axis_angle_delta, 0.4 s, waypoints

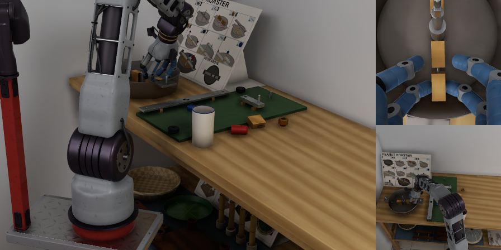R 850 33 57, 23 31 -92, 83 -56 2, 34, tips 18 -25 146, 18 25 146, -18 14 144, -18 -14 144. Camera -901 -531 656, 89 23 -38, 26 -97 2

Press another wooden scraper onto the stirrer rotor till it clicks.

position: 0.0 0.0 -0.4; rotation: -0.72 0.69 0.06 0.4; gripper: 3.4; thumb: 0.0 0.0 0.0; index: 0.0 0.0 0.0; middle: 0.0 -1.6 -0.8; ring: 0.0 1.7 -0.8
